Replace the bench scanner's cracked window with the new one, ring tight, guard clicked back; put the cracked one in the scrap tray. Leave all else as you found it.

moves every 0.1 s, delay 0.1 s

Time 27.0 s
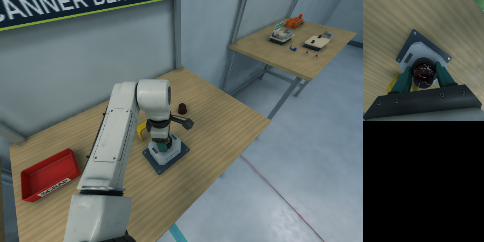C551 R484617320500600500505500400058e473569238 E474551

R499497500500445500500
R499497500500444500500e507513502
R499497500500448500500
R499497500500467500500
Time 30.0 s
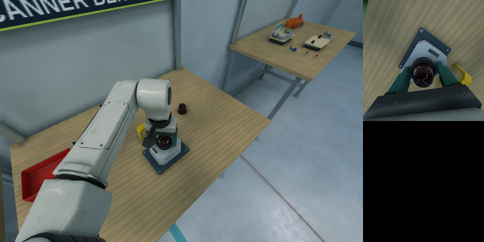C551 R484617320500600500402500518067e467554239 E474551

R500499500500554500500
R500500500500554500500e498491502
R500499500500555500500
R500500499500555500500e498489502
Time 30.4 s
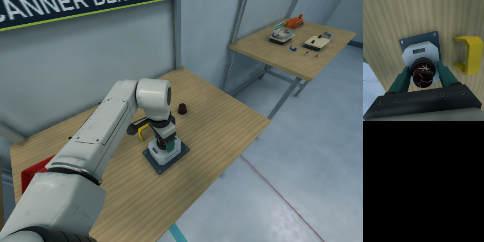C551 R484617320500600500444500583067e466549239 E474551

R500500500500554500500
R500500500500554500500
R500500500500554500500
R500499500500554500500e498490501
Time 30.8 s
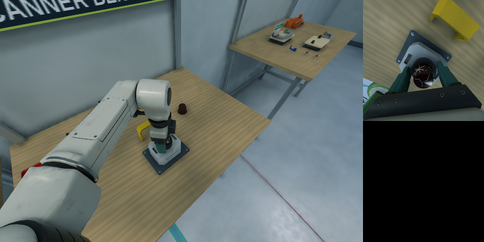C551 R484617320500600500521500598067e465546240 E474551

R500499500500554500500
R501500500500555500484
R500500500500555500500e499492501
R500500500500542500500
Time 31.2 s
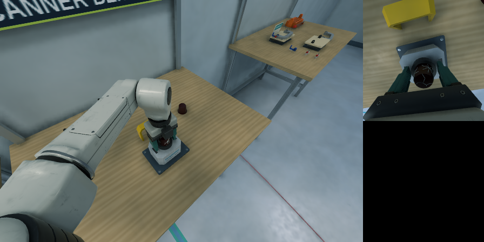C551 R484617320500600500585500553067e465542241 E474551

R500500500500521500500
hold
hold
R500499499500500500490
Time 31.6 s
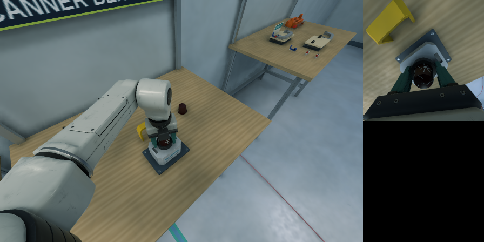C551 R484617320500600500596500527059e465541241 E474551

R500499499500500500490
R500499499500487500500
R500499499500466500500
R500499499500451500500
R500499499500446500500e501505500
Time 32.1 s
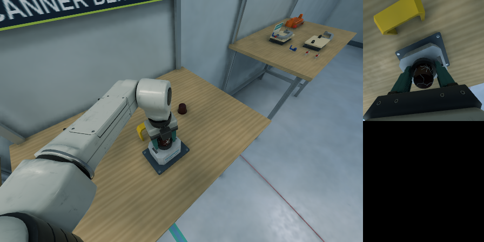C551 R484617320500600500583500555059e465542241 E474551

R500499500500445500500
R500498500500444500500
R500498500500445500500e501506499
R500498500500445500500
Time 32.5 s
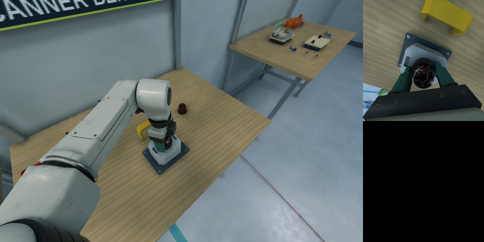C551 R484617320500600500518500598059e465545240 E474551

R500498500500445500500e501506499
R500498500500445500500
R500498500500445500500e501506499
R500498500500445500500
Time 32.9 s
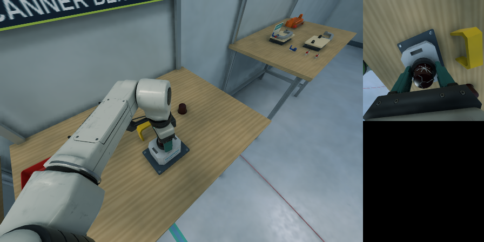C551 R484617320500600500441500581059e466548240 E474551

R500498500500445500500
R500498501500445500500e502509499
R500498501500445500500
R500498501500445500500
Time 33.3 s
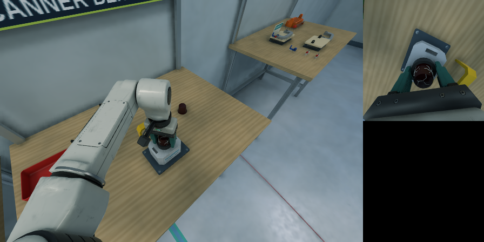C551 R484617319500600500401500514059e467552239 E474551

R500498501500445500500e503510499
R499497501500446501500
R499497501500445501500
R499497501501445501500e504511499
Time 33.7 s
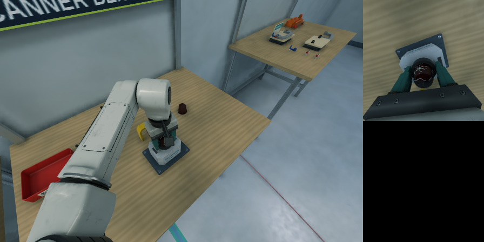C551 R484617319500600499421500439059e468557239 E474551

R499497501501445501500
R499497501500445501500e504511500
R499497500500445500500
R499497500500445501500e505512500
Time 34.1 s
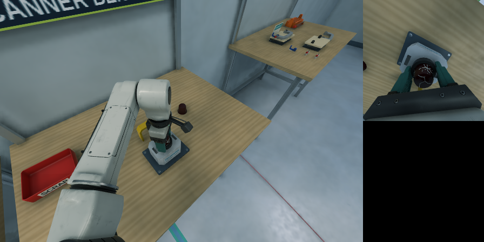C551 R484617320501600500490500401059e470563238 E474551

R499497500500445501500
R499497500500445500500e506513501
R499497500500445500500
R499497500500445500500
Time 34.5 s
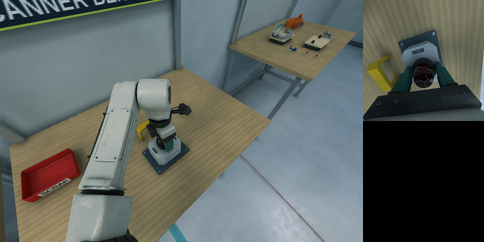C551 R484617320500600500565500424059e473569238 E474551

R499497500500457500500e506511501
R499497499500479500500
hold
hold
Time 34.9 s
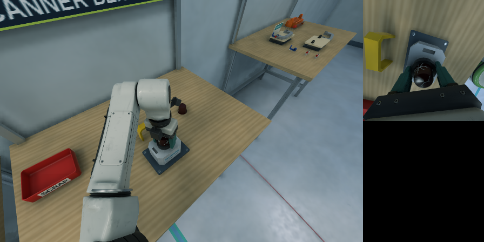C551 R484617320500600500593500463059e476574239 E474551

R499497499500500500514
R499497499500500500508
hold
hold
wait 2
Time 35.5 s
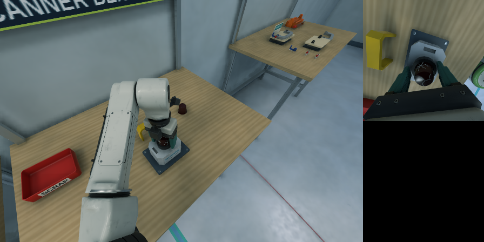C551 R484616320500600500593500463067e475574239 E474551

R501500500500504500500
R501500500500522500500
R501500500500543500500e493486500
R500500500500553500500
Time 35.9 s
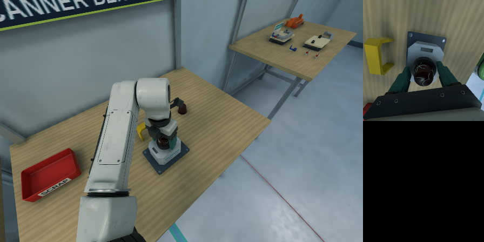C551 R484616320500600500583500444067e475573239 E474551

R500500500500555500500
R500500500500555500500e492484500
R500499500500555500500
R500499500500554500500e493483500
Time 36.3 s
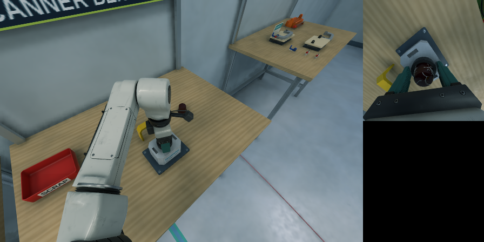C551 R484616320500600500517500401067e471566238 E474551

R501500500500554500500
R500500500500555500500
R500500500500555500500e495486501
R500499500500555500500
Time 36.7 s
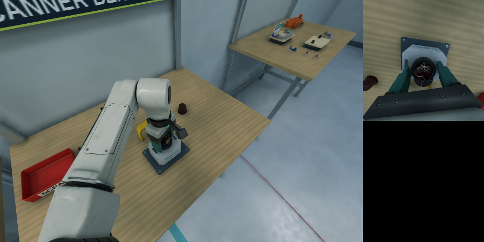C551 R484616320500600500441500419067e469560238 E474551

R501500499499555500500
R500500500500555500500e497489501
R500500500500555500500
R500499500500555500500e497488502
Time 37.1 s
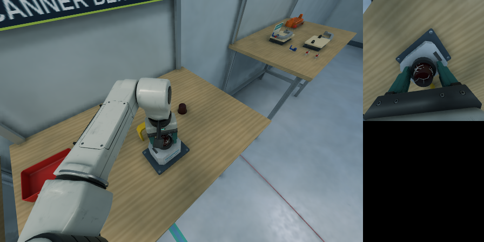C551 R484616320500600500401500487067e467555239 E474551

R500500500500555500500
R500499500500554500500e497488501
R500500499500554500500
R500499500500555500500
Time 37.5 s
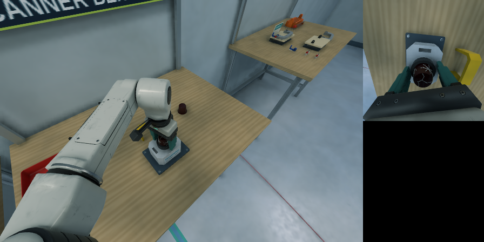C551 R484616320500600500422500562067e466550239 E474551

R500500500500555500500e498489502
R500500500500555500500
R501500500500555500500
R500500500500555500500
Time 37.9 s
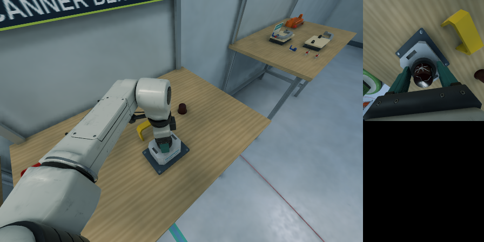C551 R484617320500600500491500600067e465546240 E474551

R500499500500555500500e499491503
R500499500500555500500
R501500500500555500484
R500500500500554500500e499493501
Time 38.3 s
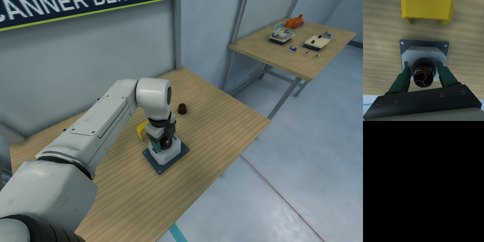C551 R484617320500600500566500576067e465543241 E474551

R500500500500551500500
R500500500500533500500
hold
hold
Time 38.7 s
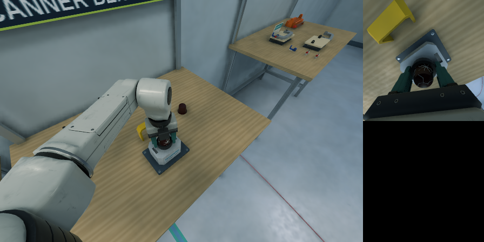C551 R484617320500600500596500526057e465541241 E474551

R500499499500500500490
hold
R500499499500496500500
R500499499500477500500
R500499499500457500500e500502498
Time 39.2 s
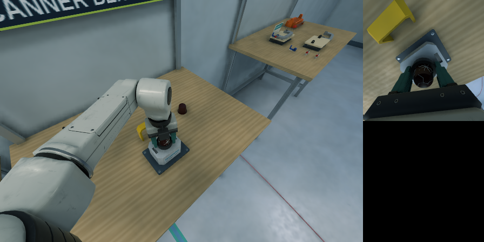C551 R484617320500600500595500532057e465541241 E474551

R500499499500447500500
R500499500500445500500
R500499500500444500500e501506500
R500499500500445500500
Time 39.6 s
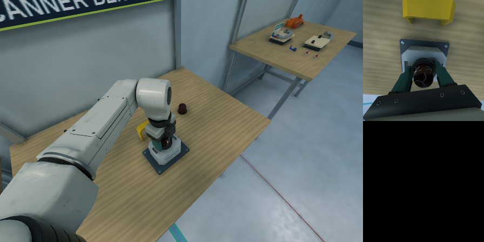C551 R484617320500600500547500588057e465543241 E474551

R500499500500445500500
R500499500500445500500e501507498
R500498500500445500500
R500498500500445500500
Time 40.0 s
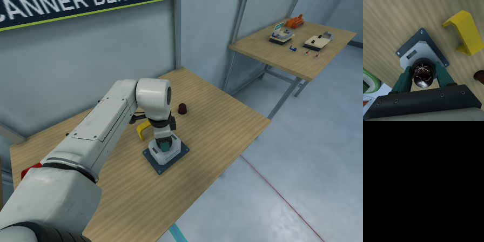C551 R484617320500600500469500595057e465546240 E474551

R500498500500445500500e501506498
R500498500500445500500
R500498501500445500500
R500498501500445500500e502509499
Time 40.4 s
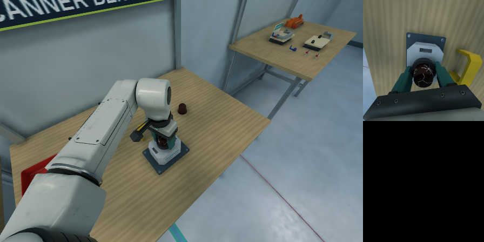C551 R484617319500600500410500543057e466550239 E474551

R500498501500445500500
R500498501500445501500
R499498501500445501500e503510499
R499498501500446500500
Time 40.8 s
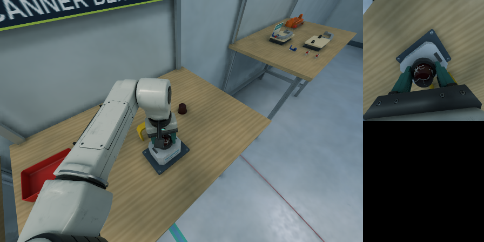C551 R484616319500600500406500465057e467555239 E474551

R499498501500445501500e503510499
R499498501500445501500
R499497501500445501500e504512499
R499497500500445501500
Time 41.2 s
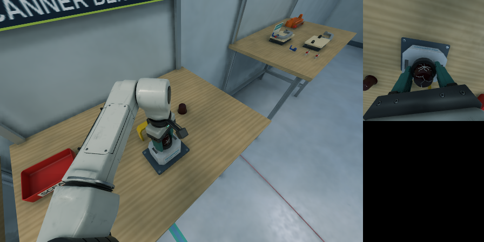C551 R484616320501600500460500408057e469560238 E474551

R499497500500445501500e504511500
R499497500500445501500
R499497500500445501500e505511501
R499497500500445501500
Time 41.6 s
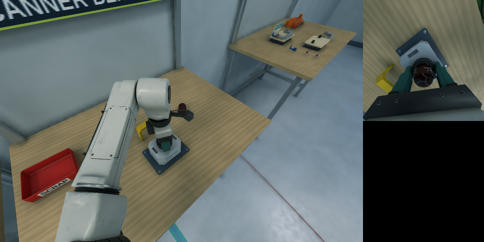C551 R484616320500600500538500408057e471566238 E474551

R499497500500445500500
R499497500500449500500e507513502
R499497500500468500500
R499497499500488500500
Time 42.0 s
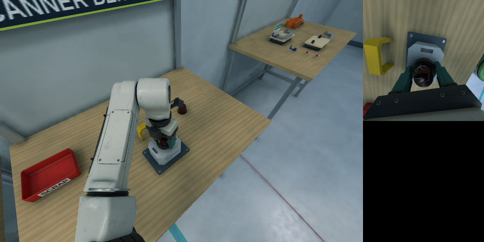C551 R484616320500600500591500458057e475572239 E474551

hold
hold
R499497499500500500514
R499497499500500500510
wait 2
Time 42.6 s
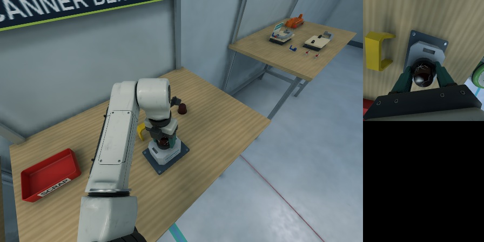C551 R484616320500600500593500463057e475573239 E474551

hold
hold
R501500500500504500500
R501500500500523500500
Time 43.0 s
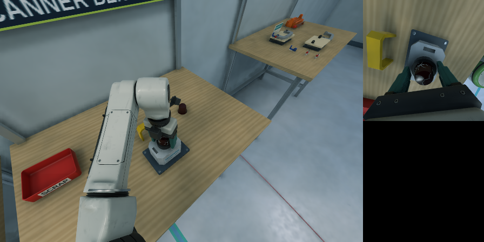C551 R484616320500600500593500462067e475573239 E474551

R501500500500543500500e493486500
R500500500500553500500
R500500500500554500500e492483500
R500500500500555500500
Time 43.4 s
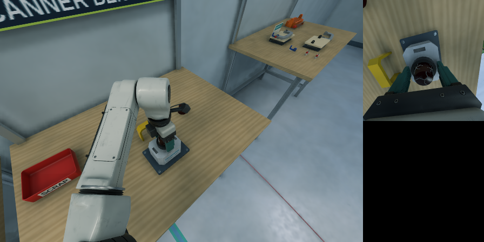C551 R484616320500600500554500416067e473568238 E474551

R500500500500555500500
R500500500500555500500e494485500
R501500500500555500500
R500499500500555500500e494484501
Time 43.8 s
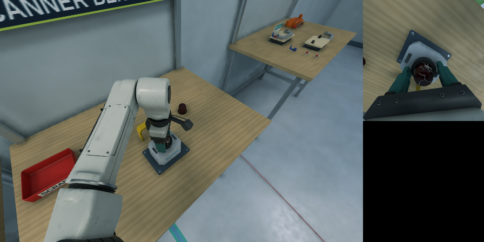C551 R484616320500600500476500403067e470562238 E474551

R500499500500555500500
R500499500500554500500
R501500500500554500500e496486501
R500500500500555500500
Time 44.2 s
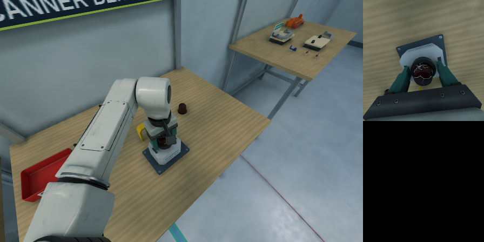C551 R484616320500600500414500449067e468556239 E474551

R500500500500555500500
R500500499500555500500
R500499500500555500500e497487502
R500500500500555500500
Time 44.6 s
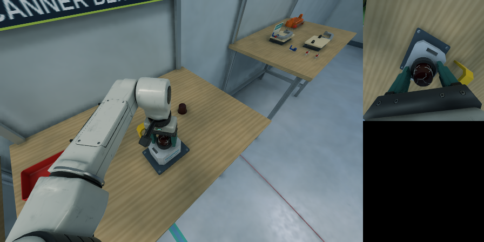C551 R484616320500600500404500527067e467552239 E474551

R500500500500555500500
R500500499500555500500
R500499500500555500500e498489502
R501500500500555500500
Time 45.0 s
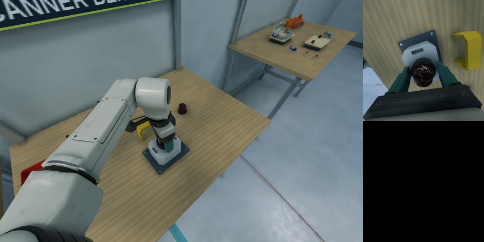C551 R484616320500600500453500588067e466548239 E474551

R500500500500554500500
R500500500500554500500e499492502
R500499500500555500500
R501500500500555500500
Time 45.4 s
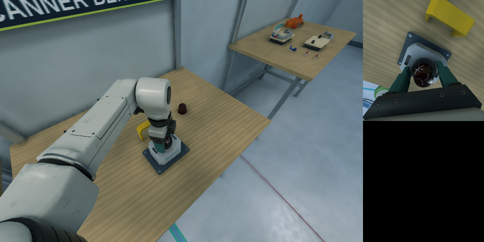C551 R484616320500600500531500595067e465544240 E474551

R500500500500555500484e499493501
R500499500500555500500
R500499500500551500500
R500500500500532500500
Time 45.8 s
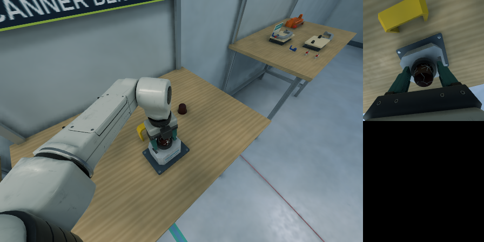C551 R484616320500600500590500544067e465541241 E474551

R500500500500512500500
hold
R500500499500500500490
hold
R500500499500496500500
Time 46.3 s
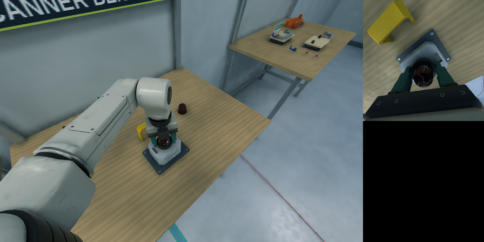C551 R484616320500600500597500526058e465541241 E474551

R500500499500478500500e500499501
R500499499500458500500
R500499499500447500500
R500499499500445500500e501506499
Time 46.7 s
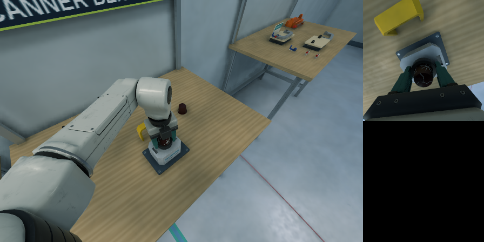C551 R484616320500600500585500553058e465541241 E474551

R500499500500445500500
R500499500501445500500e500504497
R500498500501446500500
R500498500501446500500
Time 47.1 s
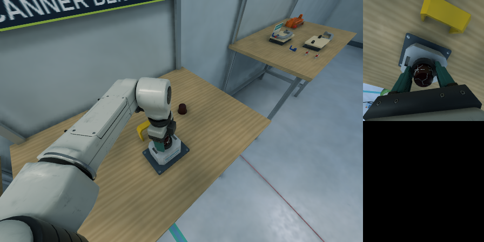C551 R484616320500600500520500598058e465544241 E474551

R500498500501446500500
R500498500501446501500e501506498
R500498500500445501500
R500498501501445501500
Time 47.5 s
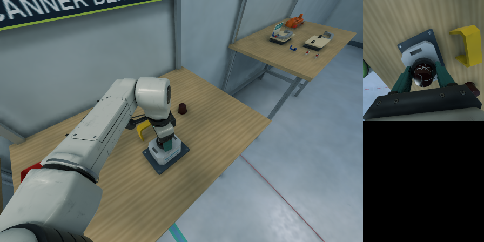C551 R484616319500600500445501583058e466547240 E474551

R500497501501446501500e501506497
R500497501501446501500
R500497501501446501500
R500499500500449500500e502508499
